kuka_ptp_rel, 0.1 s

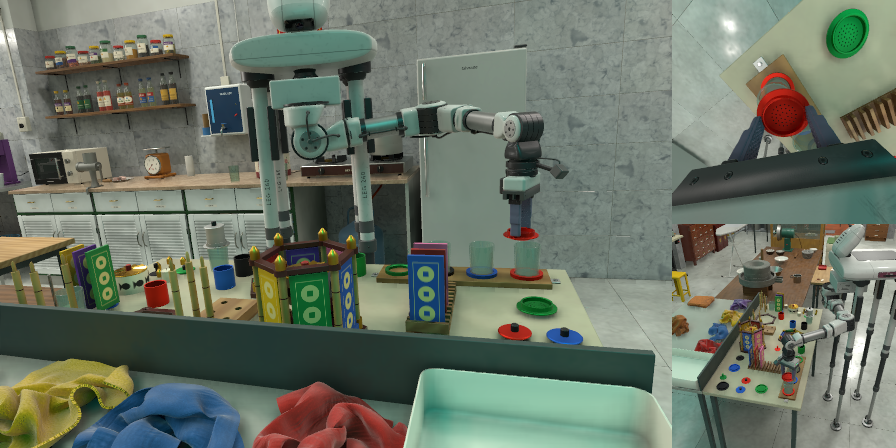R joints -96 96 96 82 82 85 145, 576 485 133, 0 -1 -100, 77 -64 0, 59. Torso joints 646. Base. Camera 1581 83 416, -97 -2 -24, 0 100 -8

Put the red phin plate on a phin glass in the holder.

PTP_REL {A1 0.18, A2 -0.20, A3 0.14, A4 -0.87, A5 0.08, A6 -0.08, A7 0.69}
GRIP(53.8)
